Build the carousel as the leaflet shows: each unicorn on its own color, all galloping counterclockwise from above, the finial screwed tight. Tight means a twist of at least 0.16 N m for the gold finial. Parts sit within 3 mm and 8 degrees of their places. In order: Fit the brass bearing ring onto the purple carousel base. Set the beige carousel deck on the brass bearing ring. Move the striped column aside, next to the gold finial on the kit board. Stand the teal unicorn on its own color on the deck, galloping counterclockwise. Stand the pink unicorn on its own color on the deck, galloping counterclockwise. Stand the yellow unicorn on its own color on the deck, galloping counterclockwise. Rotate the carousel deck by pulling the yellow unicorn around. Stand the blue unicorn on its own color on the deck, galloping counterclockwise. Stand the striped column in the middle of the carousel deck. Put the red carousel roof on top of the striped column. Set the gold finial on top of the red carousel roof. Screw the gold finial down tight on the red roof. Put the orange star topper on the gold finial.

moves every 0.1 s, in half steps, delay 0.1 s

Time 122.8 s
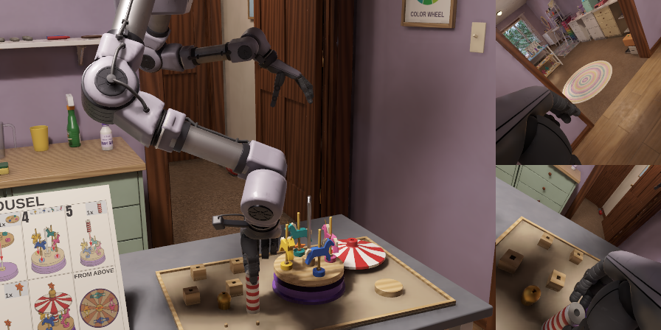C516 R499628507500600500494500600027t515524624i522565626m505567625r489540566l473538559e439534494 L535574690507600500400507494096t515512623i526395624m505394625r484394622l460398603e426535698

Rt500504500i499494500m500495500
Rt501500500i500499499m500495500
Rm500495500
Rt501502500i500497499m500499500
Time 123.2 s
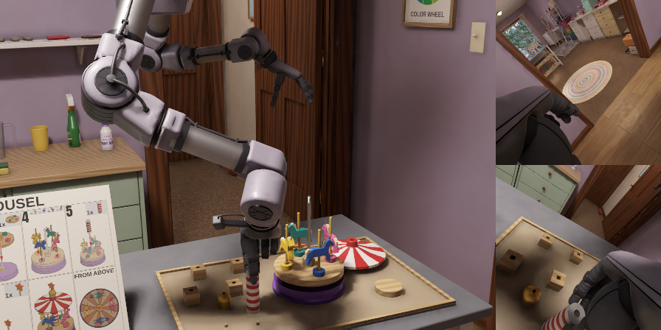C516 R499628507500600500494500600022t515525625i522562626m505561625r489540566l473538559e439534494 L535574690507600500400507494096t515512623i526395624m505394625r484394622l460398603e426535698

Rt500510498i499494499m500499499r500500499
Rt500515497i499492499m500497498r500500497l500500497
Ri499492498m500495498
Rt502513497i499491498m500494498r500500497
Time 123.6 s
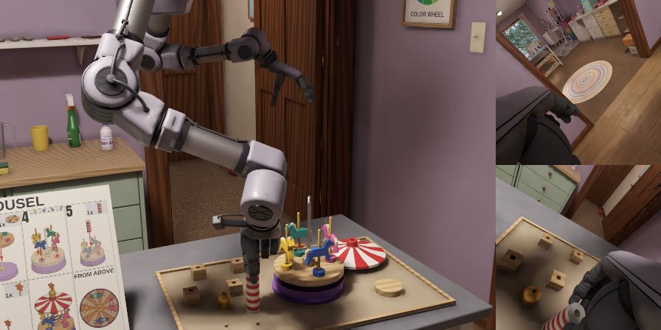C516 R499628507500600500494500600019t514527624i522561626m505561625r489540564l473538558e439534494 L535574690507600500400507494096t515512623i526395624m505394625r484394622l460398603e426535698

Ri499491497r500500497l500500498
R500498500l500500498
R500488500r500500497l500500498
R501476502500502500500t502514496l500501498
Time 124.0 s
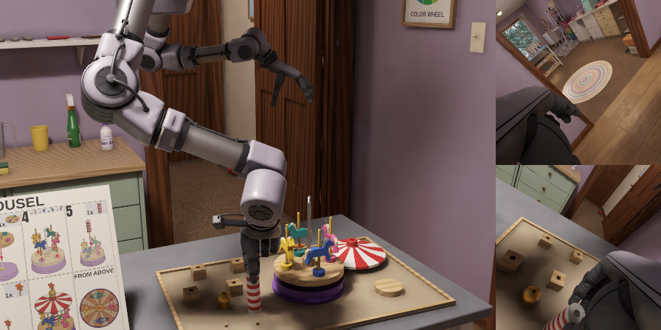C516 R499628507500600500494500600018t514527625i522561626m505560625r489540561l473538555e439534494 L535574690507600500400507494096t515512623i526395624m505394625r484394622l460398603e426535698

R507460506500504500500r500501497l500501498
R515448513500506500500
R523436518500510500500r500501498l500501498
R530428524500512500500m500495497r500501498
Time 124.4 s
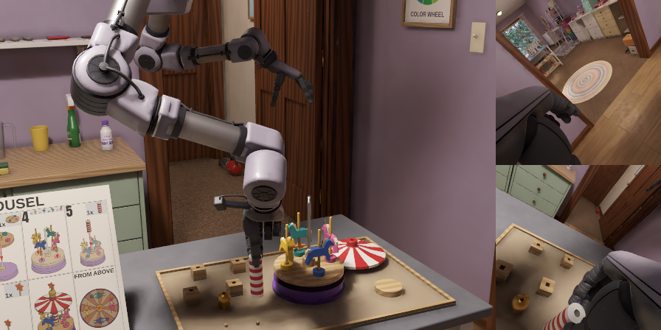C516 R501618509500600500498500600018t514527624i522561626m505560625r488541557l473539553e437529489 L535574690507600500400507494096t515512623i526395624m505394625r484394622l460398603e426535699

R536418528502514499500t502515496i499491497m500494497r500501499
R537418530502514499500t502517496i499490497r500501499l500501499
R537414530500514500500t503519495i499489497m500493497
R539414529500514500500
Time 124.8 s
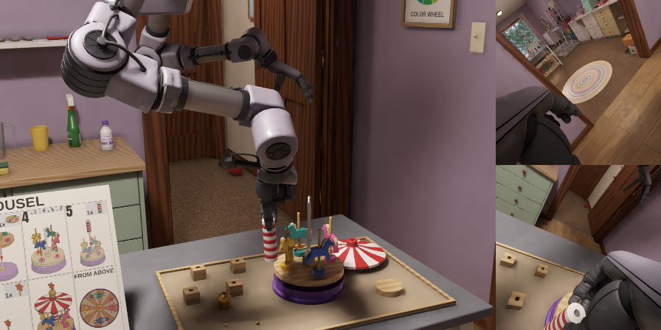C516 R509601515500600500508500600018t514527624i522561626m505560625r488542556l472540551e438519479 L535574690507600500400507494096t515512623i526395624m505394625r484394622l460398603e426535699

R539414529502516499500i499489496
R542416530502514499500
R543418533502510499500
R548422535502508499500
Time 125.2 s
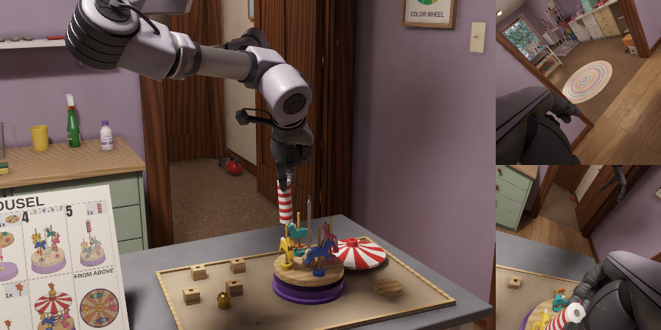C516 R518582521500600500518500598018t514527624i522561626m505560625r488543556l472540551e445507469 L535574690507600500400507494096t515512623i526395624m505394625r484394622l460398603e426535699

R549442537
R548462540
R540490537
R528510525
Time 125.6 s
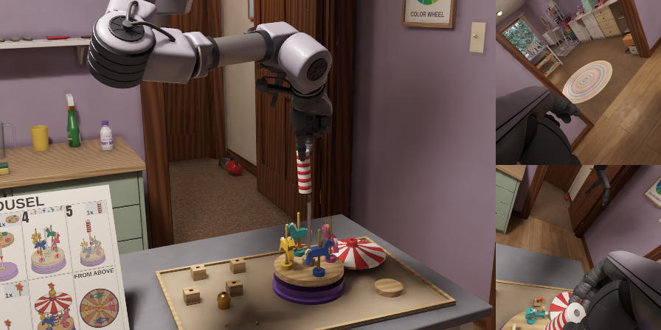C516 R528571530500600500521500598018t514527624i522561626m505560625r488543556l472540551e450515473 L535574690507600500400507494096t515512623i526395624m505394625r484394622l460398603e426535698

R513514514
hold
hold
hold
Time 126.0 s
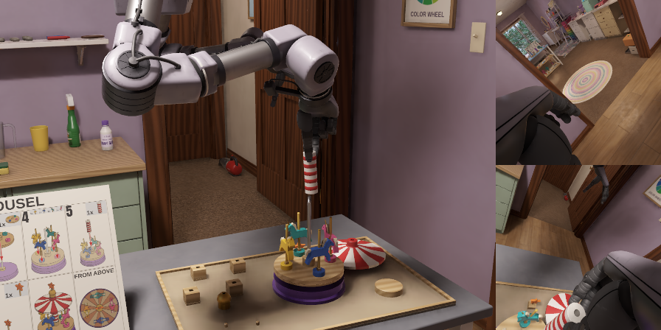C516 R530573532500600500521500598018t514527624i522561626m505560625r488543556l472540551e451528484 L535574690507600500400507494096t515512623i526395624m505394625r484394622l460398603e426535698

R500500500499500503500
R501504497501500506500
R503508497502500510500
R503510497502500510500
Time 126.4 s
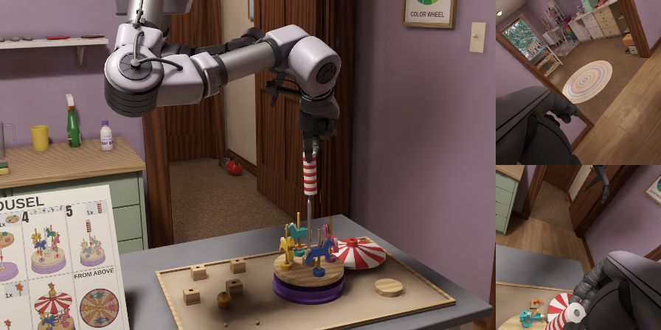C516 R530574532497600501521500598018t514527624i522561626m505560625r488543556l472540551e452529484 L535574690507600500400507494096t515512623i526395624m505394625r484394622l460398603e426535698

R502510499502500504500
R500512500
R498512501
R501510502
